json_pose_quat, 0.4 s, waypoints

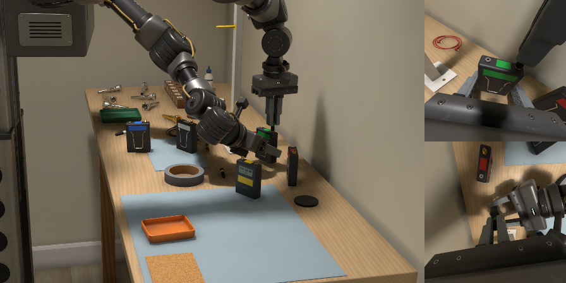R 597 -38 911, 0 0 -100, -95 -31 0, 9. L 588 -18 824, 73 48 -48, 55 -83 0, 65. Base. Camera 243 -1765 1463, 11 94 -33, 99 -10 2
{"right": {"position": [0.597, -0.038, 0.911], "rotation": [0.000, -0.810, 0.586, -0.002], "gripper": 0.009}, "left": {"position": [0.588, -0.018, 0.824], "rotation": [0.146, -0.823, -0.250, -0.489], "gripper": 0.065}, "base": [0.000, 0.000, 0.000]}

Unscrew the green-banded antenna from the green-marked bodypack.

{"right": {"position": [0.596, -0.037, 0.909], "rotation": [-0.001, -0.987, 0.160, 0.003], "gripper": 0.000}, "left": {"position": [0.588, -0.018, 0.823], "rotation": [0.148, -0.823, -0.248, -0.489], "gripper": 0.055}}
